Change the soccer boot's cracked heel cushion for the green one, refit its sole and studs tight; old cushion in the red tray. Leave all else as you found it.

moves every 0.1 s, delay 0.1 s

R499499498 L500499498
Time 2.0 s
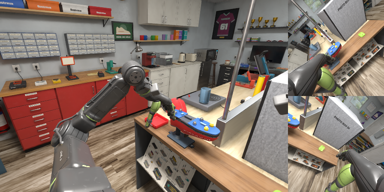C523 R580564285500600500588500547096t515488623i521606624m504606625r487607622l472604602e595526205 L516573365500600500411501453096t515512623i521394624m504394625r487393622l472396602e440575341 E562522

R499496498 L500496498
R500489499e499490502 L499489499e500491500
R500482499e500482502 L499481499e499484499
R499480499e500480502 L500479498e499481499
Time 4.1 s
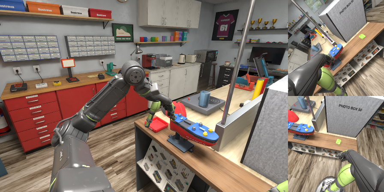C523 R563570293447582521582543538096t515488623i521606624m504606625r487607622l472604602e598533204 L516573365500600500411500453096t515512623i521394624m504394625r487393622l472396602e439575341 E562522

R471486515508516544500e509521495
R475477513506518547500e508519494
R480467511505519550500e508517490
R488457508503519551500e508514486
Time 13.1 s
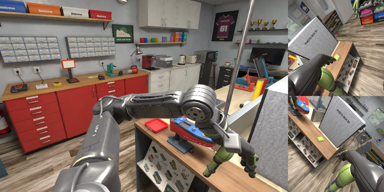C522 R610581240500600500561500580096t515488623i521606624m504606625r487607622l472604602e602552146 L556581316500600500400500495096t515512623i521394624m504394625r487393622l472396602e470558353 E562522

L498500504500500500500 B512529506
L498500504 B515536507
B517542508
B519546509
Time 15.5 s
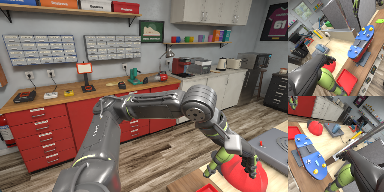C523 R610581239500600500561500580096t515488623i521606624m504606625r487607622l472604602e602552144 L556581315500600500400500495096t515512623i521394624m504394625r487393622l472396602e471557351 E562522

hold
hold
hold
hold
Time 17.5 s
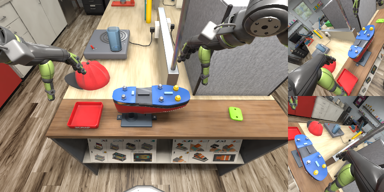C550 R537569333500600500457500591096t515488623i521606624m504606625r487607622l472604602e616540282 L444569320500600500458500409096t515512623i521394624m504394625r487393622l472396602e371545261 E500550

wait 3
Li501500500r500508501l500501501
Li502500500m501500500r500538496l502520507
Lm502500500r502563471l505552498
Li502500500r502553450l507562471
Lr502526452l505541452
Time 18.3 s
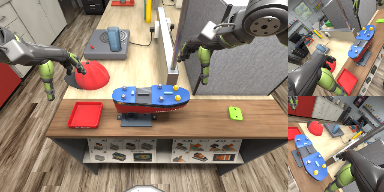C550 R537569333500600500457500591096t515488623i521606624m504606625r487607622l472604602e616540282 L444569320500600500458500409096t515512623i523395624m505394625r487434615l474421609e372545261 E500550

Lr501504473l502513464
Ll500500483
hold
Lr500500499l500499497
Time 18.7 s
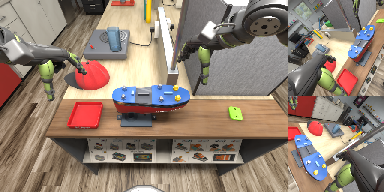C550 R537569333500600500457500591096t515488623i521606624m504606625r487607622l472604602e616540282 L444569320500600500458500409096t515512623i524395624m506394625r490460567l478462563e372545261 E500550

Ri501500500r500492501l500499501
Ri502500500m501500500r500462496l502480507
Ri502500500m502500500r502437471l505448498
Rm502500500r502447450l507438471
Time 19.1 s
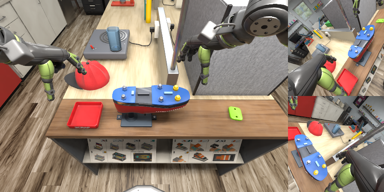C550 R537569333500600500457500591096t515488623i522605624m505606625r487580621l473591608e616540282 L444569320500600500458500409096t515512623i524395624m506394625r490460566l478461560e372545261 E500550

Rr502474452l505459452
Rr501496473
hold
Rl500501496
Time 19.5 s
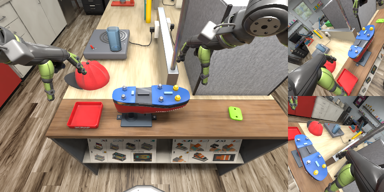C550 R537569333500600500457500591096t515488623i523606624m506606625r490540568l478538563e616540282 L444569320500600500458500409096t515512623i524395624m506394625r490460566l478461560e372545261 E500550

R500497499500501500500t500511501i500485501m500488500r500500499l501501498 L501496499t500489501i500515501m500512500
R499493499500502500500t500512501 L502491499500501500500
R498491500500503500500t500514501i501488500m500488500 L503488499500502500500t500486501i500512500m500512500
R498490500500504500500t500512500i501489500m500488500 L504488499500503500500t500488500i500511500m500512500
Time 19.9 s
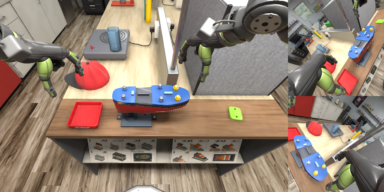C550 R536567333500600500459500591080t515498624i523591625m506596625r490540566l479539560e615539283 L445567320500600500457500410080t515502624i524409626m506405625r490460566l478461560e372545262 E500550

R496492500501505500500t500512500i500488500m500488500 L508493501501507500500t500488500i500512500m500512500
R493497501501508500500t500512500i500488500m500488500 L516501502501513500500t500488500i500512500m500512500
R490503503500513500500t500511500i500488500m500488500 L522507503500518499500t500489500i500512500m500512500
R487508504500517500500t500510500i500493500m500488500 L525509504500520499500t500490500i500505500m500512500
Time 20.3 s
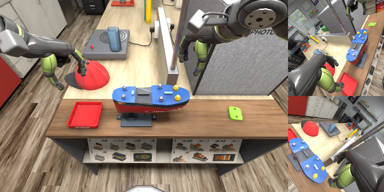C550 R534566334500600501469500595052t515513625i524578625m506581625r490540566l479539560e613537286 L450565321500600501444501417052t515487624i524422626m506419625r490460566l478461560e373544266 E500550

R485512504501519500500t500509500i500495500m500495500 L524510504501520499500t500491500i500506500m500505500
R484513504501519500500t500502500i500496500m500495500 L525512503501520499500t500497500i500504500m500505500
R484513504501519500500t500503500i500497500m500497500 L525514503501520499500t500497500
R485513504501520500500t500505499i500497499m500497499r500500499l500500499 L525515503501521499500t500496499i499503499m500503499l501500499
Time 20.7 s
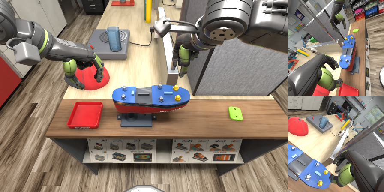C550 R527571336500600501497499600035t515521625i524570626m506572625r490540566l479539560e604536293 L461571323501600501422502437034t515479625i524430626m506428625r490460566l478461560e377547273 E500550

R485514504501519500500t502522494i499490497m500490496r500500497l500500498e472498518 L524514503501520499500t502479495i499510498m500510497r500500497l501500498
R485515504501519500500t500507499i500497499m500496499r500500499l500500499e471499517 L523513503500519499500t500494499i500503499m500503499r500500499l501500499e514506519
R486513504501518500500t499496501i500503501m500502501r500500501e471498515 L522513503500518499500t501485496i499507498m500508498r500500498l500500498
R488512503501516500500t499489503l500500501e474493511 L523513503501518499500t499510502i501494501m500495501r500500501l500500501
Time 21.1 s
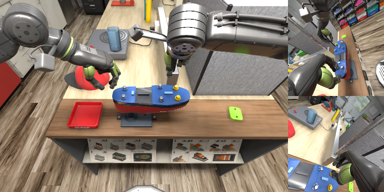C550 R520578338501600502525498597016t516534622i523564624m506565623r490540565l479539559e592535301 L471577325502600501407503463016t516467622i523436624m506435624r490460565l479461559e383551281 E500550

R490509502501513500500e478490507 L520511502501516499500t499510502m500495501
R492507501501510500500e482492505 L515508501500512499500m500494502
R494506501501508500500e485494504 L511505500500508500500r500500501
R495505500500508500500e485495504 L509504500500507500500
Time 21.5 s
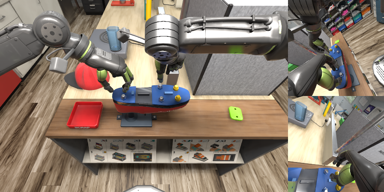C550 R516582340502600503543497590030t515525624i524569625m506569625r490540566l479539560e582532305 L478582326504600500401504484029t515475624i524431625m506431625r490460566l479461559e389554288 E500550

R496504500500506500500e488493502 L507503500500506500500
R498502500500503500500e493493500 L504501500
Re497493499
hold
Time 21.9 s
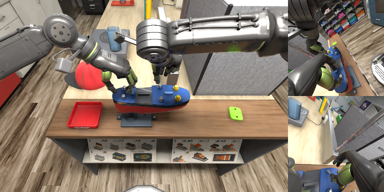C550 R515584340502600503549497587030t515525624i524569625m506570625r490540566l479539560e577529305 L481583327503600500400503491030t515476624i524431625m506431625r490460566l479461560e392555291 E500550

Re499496499
R500499499 L501500499
hold
hold
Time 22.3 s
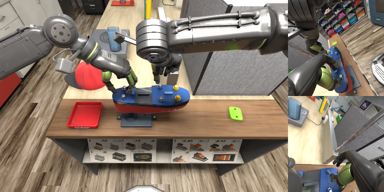C550 R514584340502600503549497587030t515525624i524569625m506570625r490540566l479539560e577527305 L481584327503600500401503490030t515476624i524431625m506431625r490460566l479461560e392555291 E500550

hold
hold
hold
R502498497 L502499498
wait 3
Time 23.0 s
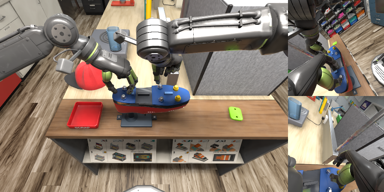C550 R515583340502600503549497587030t515525624i524569625m506570625r490540566l479539560e577527305 L481584327503600500401503490030t515476624i524431625m506431625r490460566l479461560e392555291 E500550

R502510499 L500508502
R503520498 L500518504
R503524498 L500522504
R502521499e498510503 L501520502
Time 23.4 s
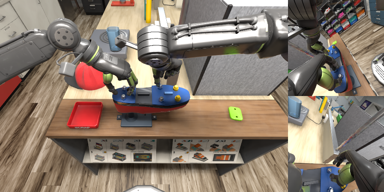C550 R515587340502600503549497587030t515525624i524569625m506570625r490540566l479539560e577529306 L481586328503600500401503490030t515476624i524431625m506431625r490460566l479461560e393557291 E500550

R501516498e498506502 L501515500
R500510498 L500509498
R500505498 L500505498
Lm501498501
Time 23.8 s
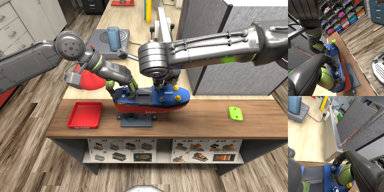C550 R515595339502600503549497587030t515525624i524569625m506570625r490540566l479539560e577532306 L481594329504600500401504490029t515476624i524431625m506433624r490460566l479461560e392560290 E500550

R501501500 L501502500500500500500m501497501
hold
Rt500499500 Lt500500501m500497501
Lm500496501
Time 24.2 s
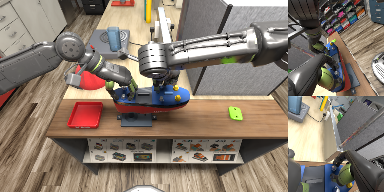C550 R515596340502600503549497587029t515525624i524569625m506570625r490540566l479539560e577533307 L481595329504600500401504490029t515476624i524431625m507432625r490460566l479461560e392561290 E500550

Rt501499500
Lm499496501
Rt501503500i500495500m500496500 Lt500495500i500504500m499503501
L501501500t500494500m500504500
R501500501501499500500t500504500i500495500m500496500 L501500500500499500500i500505500m500505500
R501499502501498500500t500504500i500500499m500496500 L501500500500498500500t500494499i500505500m500506499
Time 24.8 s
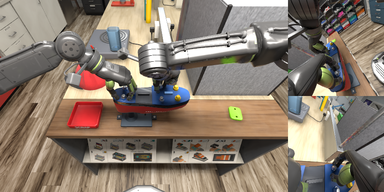C550 R515596340502600503549497587025t515526624i524566626m506566625r490540566l479539560e577533307 L481594329503600500401503490023t515472625i524435625m506434625r490460566l479461560e392560291 E500550

R502499501500498500500t500504500i500501500m500496500 L501499499500498500500t500494499i500504500m500505500
R502499499500498500500t500504500m500496500 L501498499500497499500t500495500i500505500m500505500
R501499498500496500500t500504500m500496500 L501498499500496499500t500499500i500505500m500499500
R501499499501493500500t500504500m500496500 L500498498501493500500t500501500i499505500
